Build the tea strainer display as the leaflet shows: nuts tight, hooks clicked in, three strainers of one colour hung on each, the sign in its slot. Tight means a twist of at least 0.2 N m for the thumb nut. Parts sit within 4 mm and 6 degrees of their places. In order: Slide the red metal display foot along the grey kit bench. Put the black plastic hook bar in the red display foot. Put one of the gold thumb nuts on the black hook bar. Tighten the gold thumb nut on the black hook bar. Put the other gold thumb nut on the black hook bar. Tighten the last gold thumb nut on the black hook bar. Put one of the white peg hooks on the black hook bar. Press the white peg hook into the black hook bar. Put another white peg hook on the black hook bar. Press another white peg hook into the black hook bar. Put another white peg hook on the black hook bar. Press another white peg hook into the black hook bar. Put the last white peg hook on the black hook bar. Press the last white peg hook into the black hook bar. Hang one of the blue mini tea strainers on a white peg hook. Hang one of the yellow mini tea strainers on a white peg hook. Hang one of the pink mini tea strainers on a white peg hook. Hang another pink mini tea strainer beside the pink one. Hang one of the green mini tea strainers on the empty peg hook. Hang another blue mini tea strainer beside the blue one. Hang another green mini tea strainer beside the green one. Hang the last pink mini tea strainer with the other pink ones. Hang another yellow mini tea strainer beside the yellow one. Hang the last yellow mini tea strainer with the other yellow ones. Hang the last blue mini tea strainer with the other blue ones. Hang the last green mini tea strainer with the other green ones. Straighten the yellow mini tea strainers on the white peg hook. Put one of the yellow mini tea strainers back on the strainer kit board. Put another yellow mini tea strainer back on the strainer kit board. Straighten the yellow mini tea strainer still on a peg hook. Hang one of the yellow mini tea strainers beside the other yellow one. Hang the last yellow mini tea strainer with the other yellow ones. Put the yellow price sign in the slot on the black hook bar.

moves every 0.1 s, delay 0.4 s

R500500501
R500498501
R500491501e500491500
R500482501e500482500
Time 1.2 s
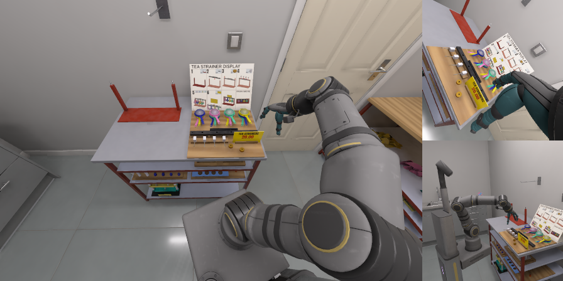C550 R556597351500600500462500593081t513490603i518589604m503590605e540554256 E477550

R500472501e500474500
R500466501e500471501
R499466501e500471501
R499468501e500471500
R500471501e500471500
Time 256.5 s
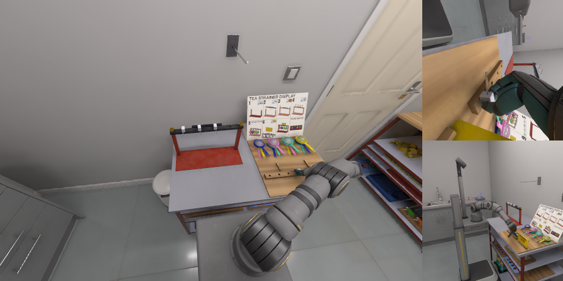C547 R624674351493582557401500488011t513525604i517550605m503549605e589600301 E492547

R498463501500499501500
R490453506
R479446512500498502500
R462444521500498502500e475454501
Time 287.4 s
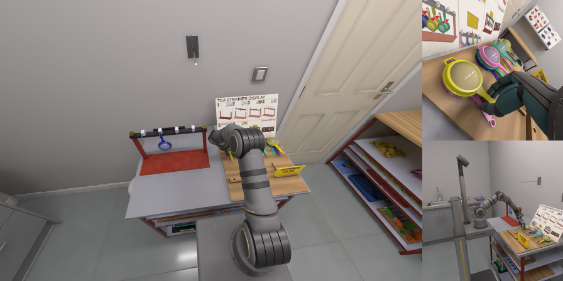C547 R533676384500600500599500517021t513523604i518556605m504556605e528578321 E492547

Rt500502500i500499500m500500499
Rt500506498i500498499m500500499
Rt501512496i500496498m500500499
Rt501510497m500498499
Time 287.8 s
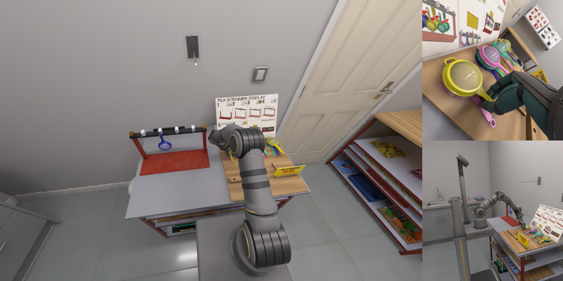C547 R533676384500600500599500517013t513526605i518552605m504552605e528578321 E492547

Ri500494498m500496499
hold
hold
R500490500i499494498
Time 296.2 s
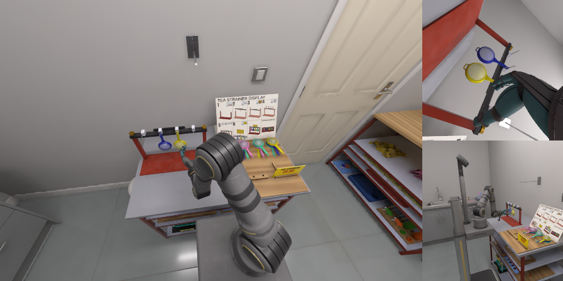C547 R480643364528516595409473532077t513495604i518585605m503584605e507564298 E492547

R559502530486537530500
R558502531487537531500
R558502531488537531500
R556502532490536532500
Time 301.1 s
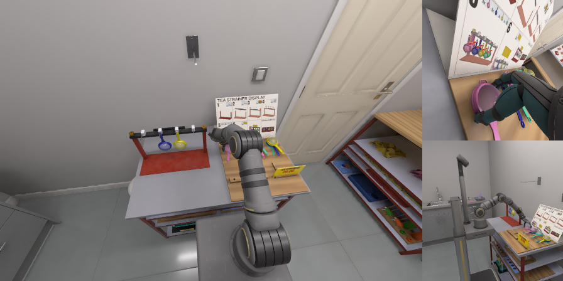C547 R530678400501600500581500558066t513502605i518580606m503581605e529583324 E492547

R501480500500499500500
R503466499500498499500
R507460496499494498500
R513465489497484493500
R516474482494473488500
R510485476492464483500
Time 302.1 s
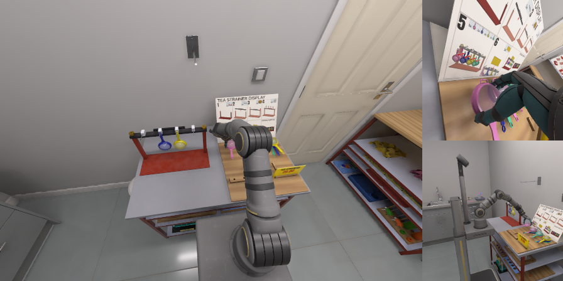C547 R533665397506600498573497569066t513502605i518579605m503581605e532573318 E492547

R445494465495459475500
R437491464497459473500
R433489463499460472500
R430488463500460472500
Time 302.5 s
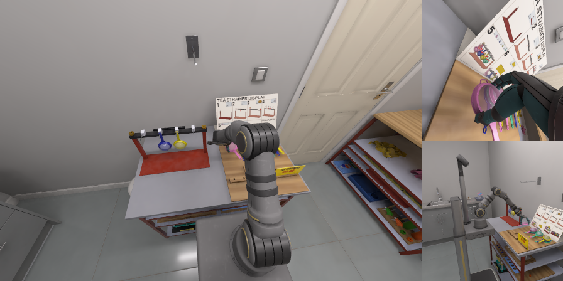C547 R530662388530595498534492594066t513502605i518579605m503581605e530565311 E492547

R429488463502460472500
R428488463504460472500
R428489464505460473500
R429490465506460473500
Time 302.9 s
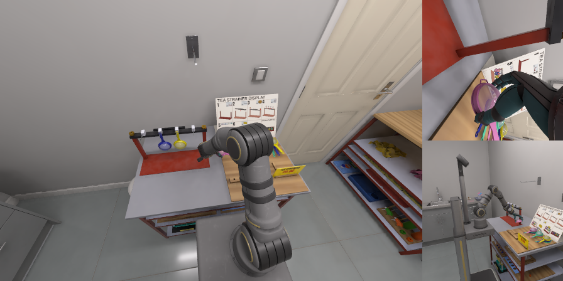C547 R513660378554583513488493599066t513502605i518579605m503581605e523561304 E492547

R430491467506460473500
R429493469507460473500
R429494471508459473500
R428495474509459474500
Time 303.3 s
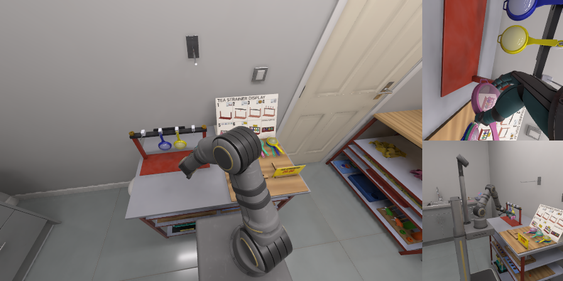C547 R490655367565564542446501584066t513502605i518579605m503581605e515560299 E492547

R428496476510459474500
R427496480511460474500
R427497484512460474500
R427496490513461474500
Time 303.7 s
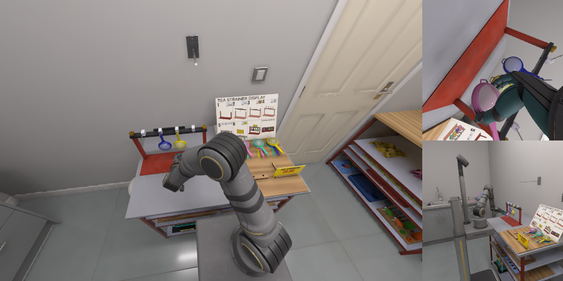C547 R468652358555541572417516554066t513502605i518579605m503581605e507562296 E492547

R430496497514463475500
R439497508513468478500
R451498519511475482500
R468500526507484488500
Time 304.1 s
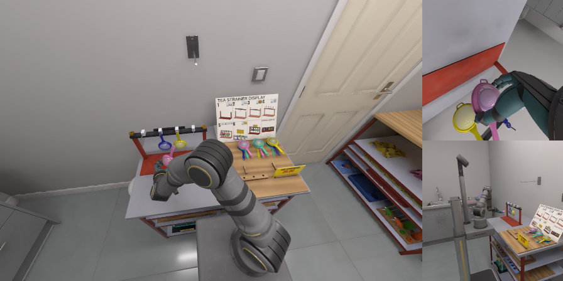C547 R444650352527519594409538518066t513502605i518579605m503581605e500566294 E492547

R483501527
R494501520
hold
hold
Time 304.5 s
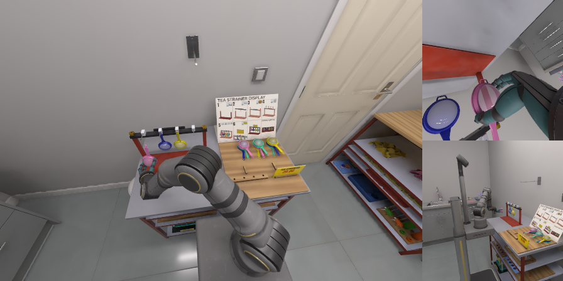C547 R422649352494503600420560494066t513502605i518579605m503581605e494571294 E492547

hold
hold
hold
hold
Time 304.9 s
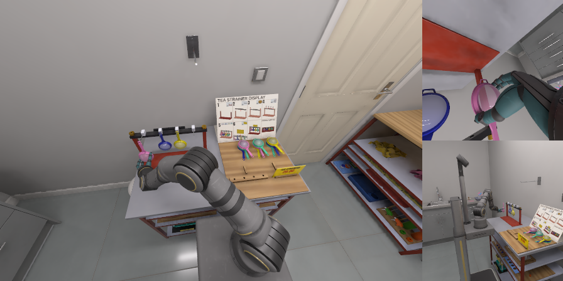C547 R417649359487500599424564490066t513502605i518579605m503581605e493574296 E492547

R501500504502498500500
R501500507503497500500
R501500512504497499500
R500501516504497499500
R499501519
R499502521
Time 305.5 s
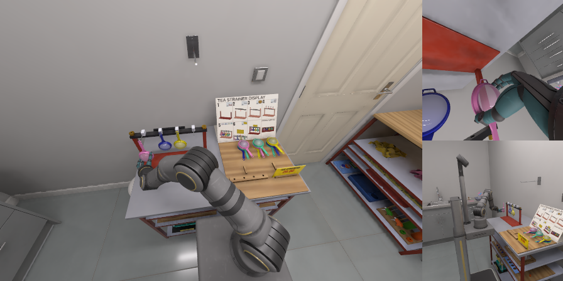C547 R417649359486500599424564490066t513502605i518579605m503581605e493574296 E492547

R499503522
R498503522
R497502522e495511504
R497503521e495511503
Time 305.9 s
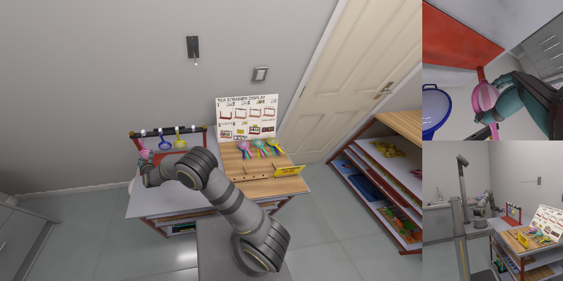C547 R417649364483496598425566490066t513502605i518579605m503581605e493576298 E492547

R498502517501500501500
R499503511502500501500t499509500i499494501m501496500
R501502506
R501502504503500500500
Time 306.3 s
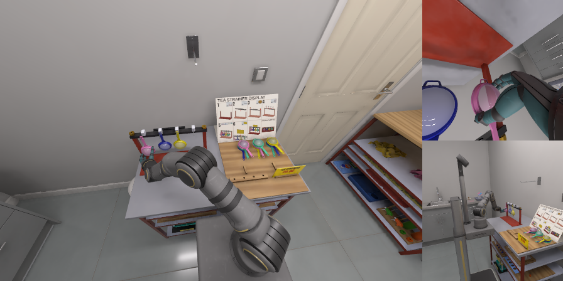C547 R416651370483495598425566490066t513502605i518579605m503581605e492579300 E492547

R501502503
R500502502503500500500
hold
hold
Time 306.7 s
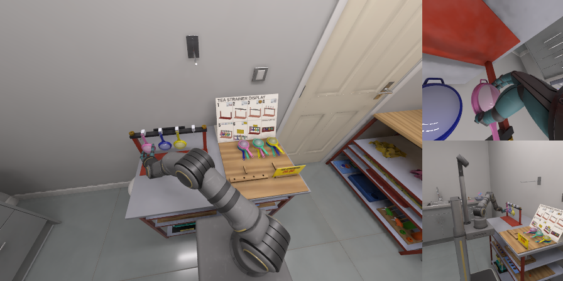C547 R415651375483494598425565491066t513502604i518579605m504581605e491582301 E492547

R501500501
hold
hold
hold
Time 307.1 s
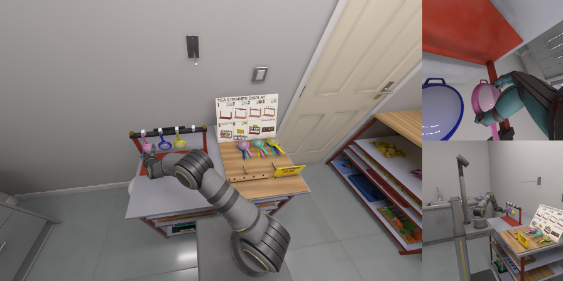C547 R415652375483491598425565493066t513502604i517579605m504580605e490583301 E492547

Rt500507501i500496501m500498500
Rt500502500i500499500m500499500
Rt500499500i500501500m500501500
Rt500499500m500502500
Rt500498500i500502500m500502500
Rt500498500i500503500m500503500
Rt500496500i500504500m500504500
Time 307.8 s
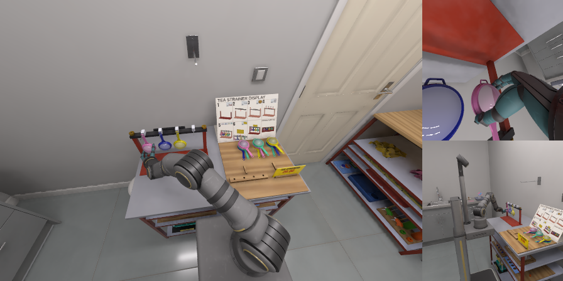C547 R415652376483491598425565493067t513500604i517579606m504581605e490583302 E492547

Rt500495500i500502500m500502500
Rt500497500
hold
R501499498
R503500490i500501500
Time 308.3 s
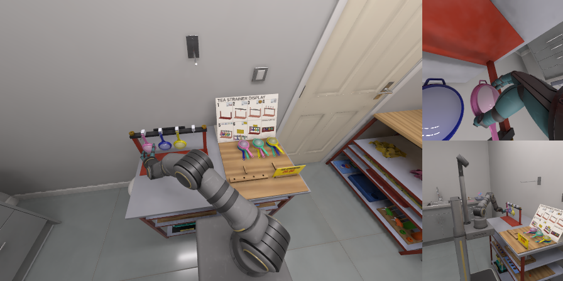C547 R415652376483491598425565493075t512497604i517584605m503585605e490583302 E492547

R505501479
R507503464
R511504453499501502500
R524503451497508508500
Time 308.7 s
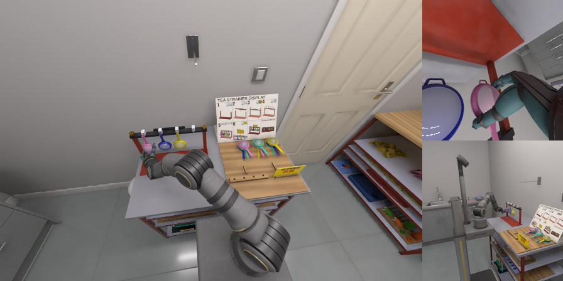C547 R415652375483491598425565493077t512495604i517583606m503585605e490583302 E492547

R541500457495516516500t500504500i500498500m500497500
R557496471493526524500t500509500i500492500m500492500
R568493484493532529500t500513500i500489500m500488500
R574490496493536532500t500512500i500490500m500488500e515484502
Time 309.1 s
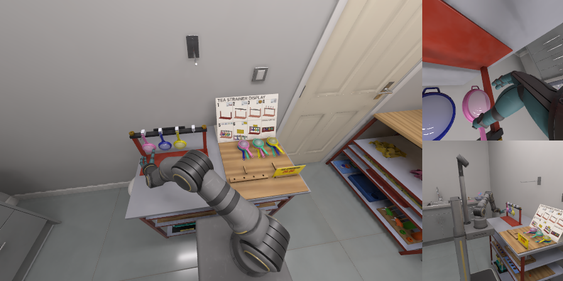C547 R417653364483491598424565493077t512495604i517585606m503585605e490580298 E492547

R577489502494537533500t500512500i500490500m500488500e517485505
R578488507495538534500t500513500i500490500m500488500
R579488511496539534500t500505500i500490500m500489500
R579488514497539533500t500503500i500495500m500495500
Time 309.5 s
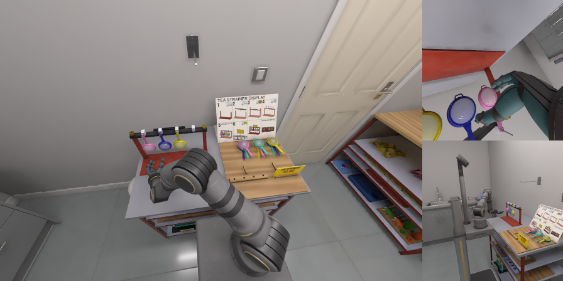C547 R435653355510498599411545510059t513504604i517576606m503576605e492574295 E492547

R579488516498540533500t500503500i500494500m500496500
R577489518499540532500
R576490521500541532500t501500500i500498500m500499500
R574491523501541532500t501505499i500495499m500498499
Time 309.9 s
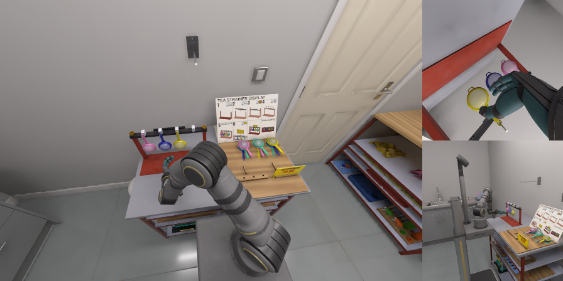C547 R460650357546514587412513545035t512515605i517564606m504562605e498569296 E492547

R573491525502541531500t500501500i501500500m500499500
R572492526502541531500m499500500
R571492527503541530500m500501500
R570492528503541530500
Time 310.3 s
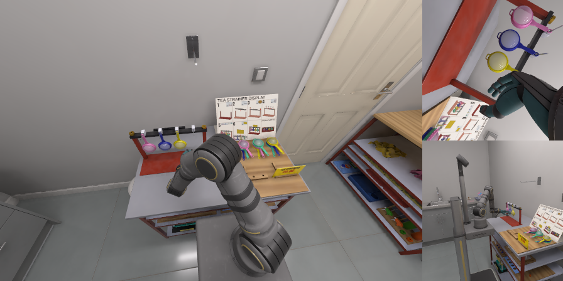C547 R484647361570536562438487577030t513517605i517560606m504560605e505564297 E492547

R570492528504540530500
R569493528505540530500
R569494528505539531500
R568496527506539531500
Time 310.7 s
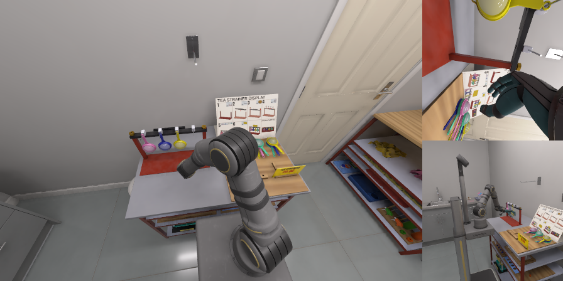C547 R507646368574560530484472595029t513519605i518560606m503560605e514560299 E492547

R568497526507538531500
R567500524508538531500
R566503523509538531500
R565509522511537531500
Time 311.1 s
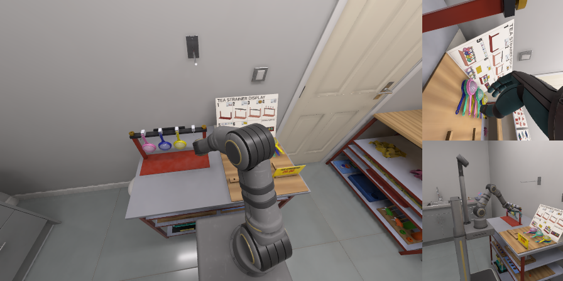C547 R528644376558582504535471589029t513518605i518560606m504560605e522559301 E492547

R561517521511534529500
R547530517510526522500
R531540511507517515500
R515542505
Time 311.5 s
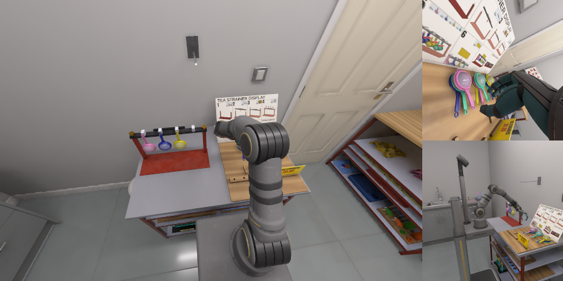C547 R547645383526596493576484563029t513518605i518560606m504560605e531559304 E492547

R506536502
R502523500
R500512500
hold
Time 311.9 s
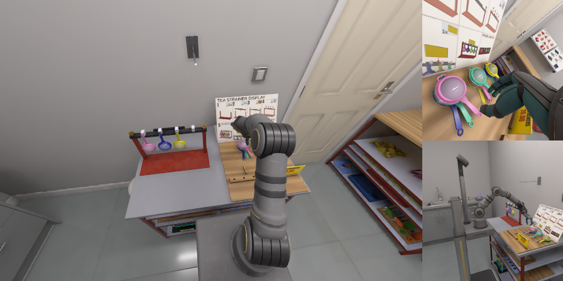C547 R560655388501600499592499538029t513518605i518560606m504560605e539564310 E492547

hold
hold
hold
hold
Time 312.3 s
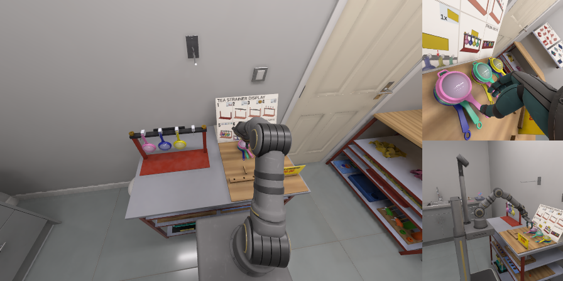C547 R561662389500600500593500537029t513518605i518560606m504560605e540568314 E492547

R500507500t500501500i499498500
R499515500t500506499i499495499m500499500
R499523500t500503500i500497500
R499526500i500498499
R500525500t500505499i500496499m500498500
R500520500t500499500i500499500m500501500
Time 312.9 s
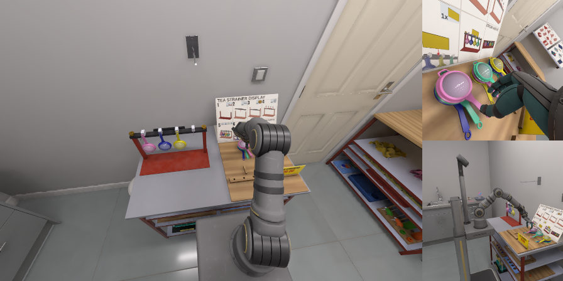C547 R561663389500600500593500537028t513519605i518559606m504560605e540568314 E492547

R500513500t500504499i500498500m500499500
R500507500t500498501i500502501m500499501
Rt500501500i500499500m500499500
Ri500498500m500498500
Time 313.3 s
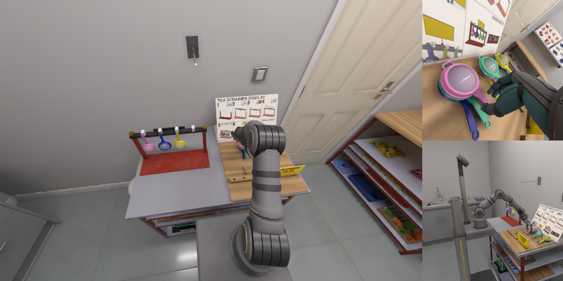C547 R561671389500600500593500537021t513523604i518555605m504558605e540572317 E492547

Rt500504500i500495500m500495500
hold
Ri500496500m500495500
Rt500499500i500499500m500495500
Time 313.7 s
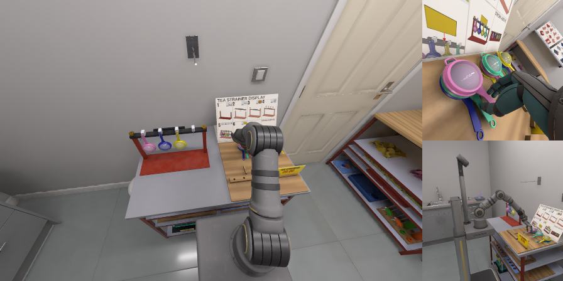C547 R561674389500600500593500537020t513523604i518555605m504558605e539574319 E492547

Rm500495500
Rm500495500
Rm500494500
Rt500504499i500497499m500499499
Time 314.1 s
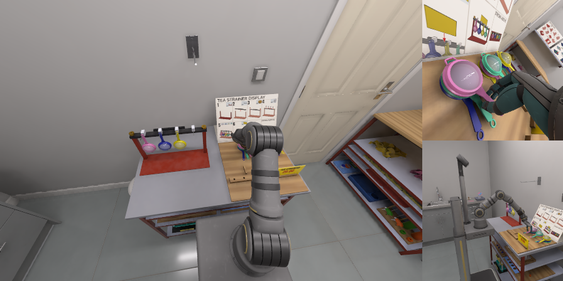C547 R561674389500600500593500537014t513526605i518551606m504553605e539574319 E492547

Rt501509498i500495499m500499499
Rt501512497i500493498m500499498
Ri500495498
Ri499494498m500496499
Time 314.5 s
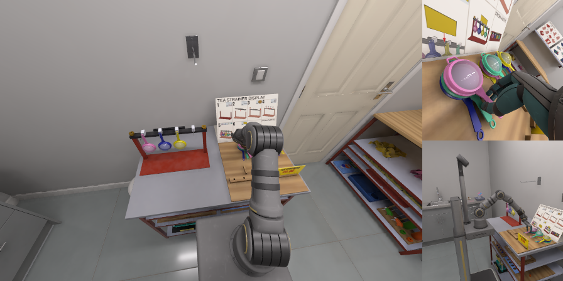C547 R561674389500600500593500537014t513523605i518551605m504548606e539574319 E492547

Rm500496499
hold
hold
hold
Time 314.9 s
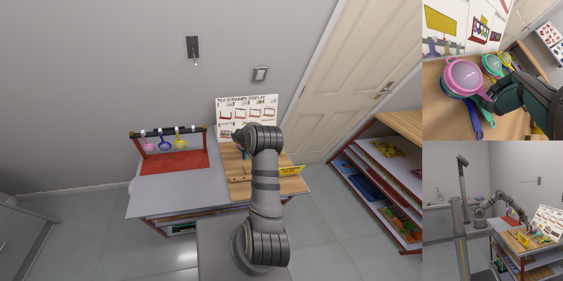C547 R561674389500600500593500537011t513526604i518549605m503549605e539574319 E492547

R500490500
R500479500
R498466499500499499500
R493459496499496497500
R477456489497488490500
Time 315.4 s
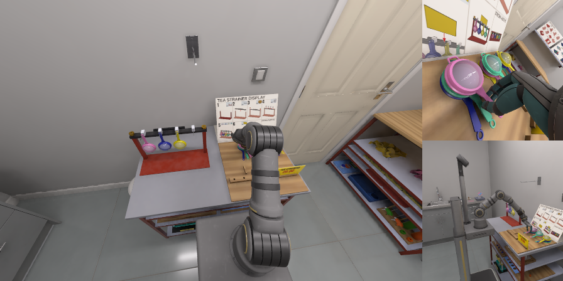C547 R561674389500600500593500537011t513526604i517549605m503549606e539574319 E492547

R460457480495478483500
R444463474494470477500
R436469471494465473500t499509498
R432476470496462472500
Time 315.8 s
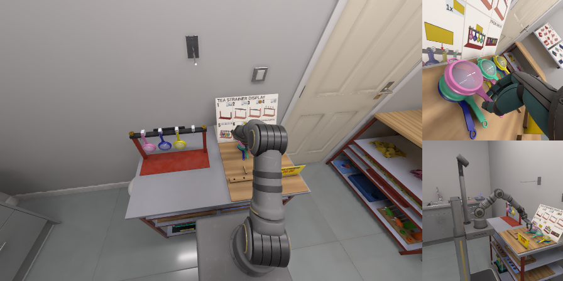C547 R560665388501600500592499538011t513526604i517550605m503549606e540569315 E492547

R430480470498461471500
R428482470500460471500
R426483471502460472500
R424485472504460473500
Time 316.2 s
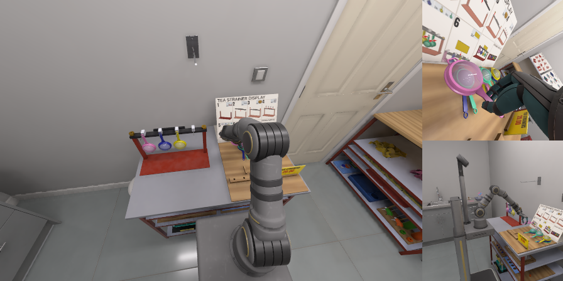C547 R547653381522598498577484562011t513526604i517549605m503549606e532560306 E492547

R422486472505460474500
R421486473506459474500
R420486474507459475500
R418487476509459475500
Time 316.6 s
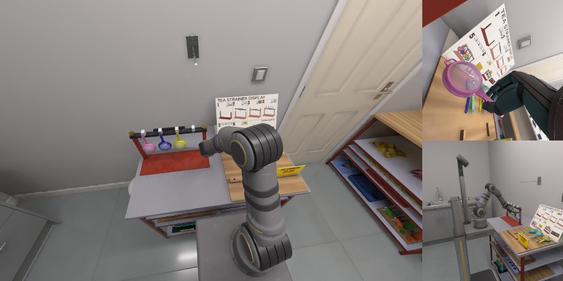C547 R525646373549586513536466587011t512526605i517549605m503549606e524556298 E492547

R417488477510459476500
R416489479510459476500
R416490480511460476500t501510497m500496498
R415491481512460476500
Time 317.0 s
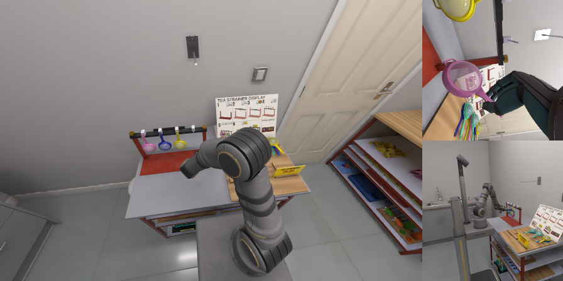C547 R501641365560568542485458589011t512526605i517549605m503549606e517556293 E492547

R415491482514461477500
R415492484515462477500
R415493486516462476500
R417494489518463476500
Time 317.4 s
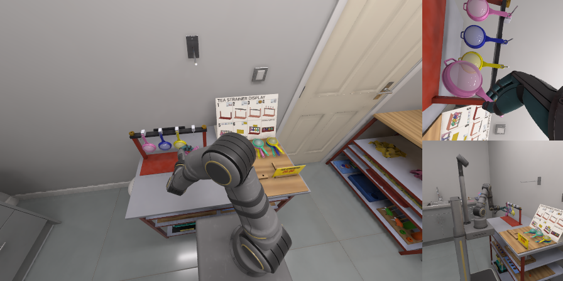C547 R474637359549547573438460567011t512526605i517549605m503549606e510558291 E492547

R420495494519464476500
R432497506517470479500
R447500518514477483500
R467502526509485489500
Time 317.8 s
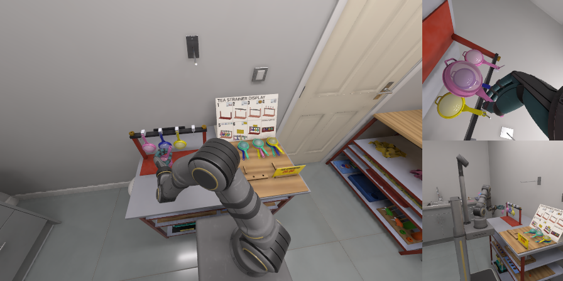C547 R446634354523524594408473530011t512526604i517549605m503549606e503562291 E492547

R483503528
R494502521
R500501513500499499500
hold
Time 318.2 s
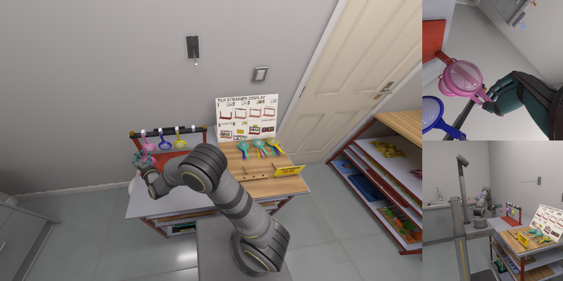C547 R421632354493504600400494493011t512526604i517549605m503549606e497567293 E492547

hold
hold
hold
hold
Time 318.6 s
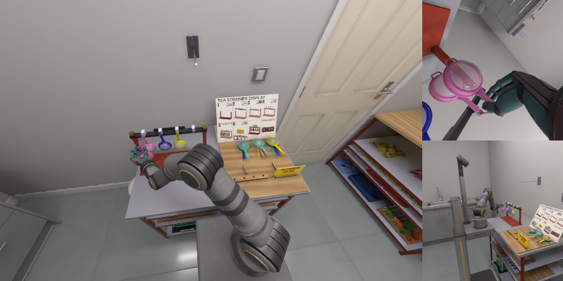C547 R417633360486500599401500486011t512526604i517549605m503549606e496571296 E492547

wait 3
R501499501
hold
hold
R500501506501500499500
R499502511501499497500
R498503517
R498503521
R498503523
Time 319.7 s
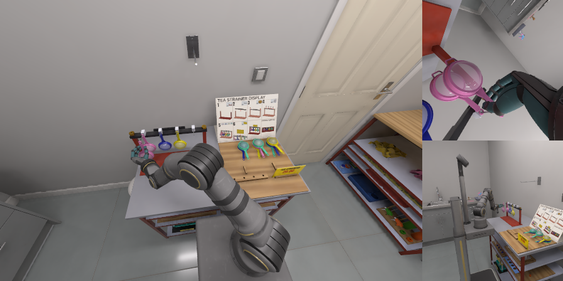C547 R417633361486500599401500486011t512526604i517549605m503549606e496571296 E492547

R498503523
R498504518501500500500
R499503513502500500500
R500503508503500500500
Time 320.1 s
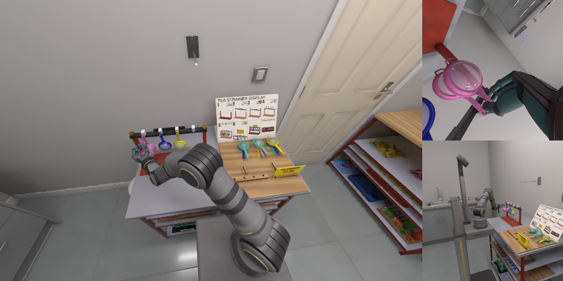C547 R416634365485500599401503485011t512526604i517549605m503549606e496572297 E492547

hold
R501501503503500501500
R501501501t502510497
R501501501
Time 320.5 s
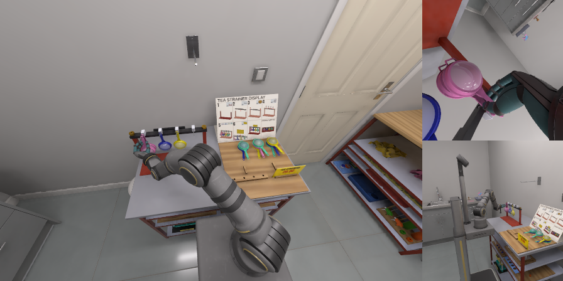C547 R415635371485499599401503485011t512526604i517549605m503549606e495575300 E492547

R501501500501500500500
R501500501
hold
hold
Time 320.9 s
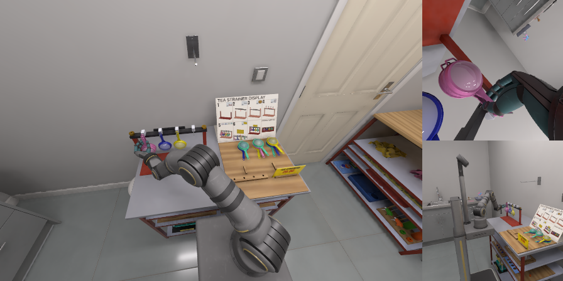C547 R415635372485496599401503485011t512526604i517549605m503549606e494577301 E492547

hold
Rt501505499i500497499m500498499
Rt501500500i500499500m500499500
Rt500499500i500501500m500501500
